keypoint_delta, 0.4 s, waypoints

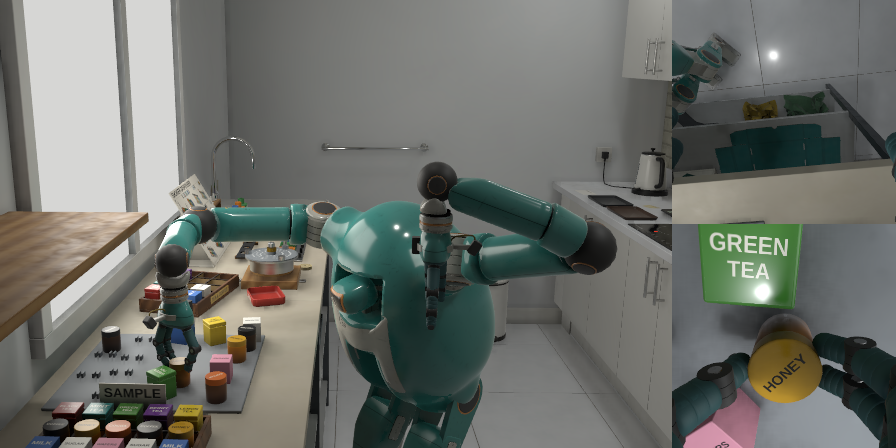R -346 660 1488, 2 100 0, -83 1 56, 37, tips 0 -28 145, 12 26 147, -12 27 147. L 182 450 1266, 0 100 0, -18 0 -98, 126, tips 0 75 145, 12 -74 147, -12 -74 147. Base. Camera 722, 0 23 97, 100 0 0

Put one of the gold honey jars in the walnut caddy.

R499463501488500509513500492t500516496i500489497m500487497 L500500500 B500500500
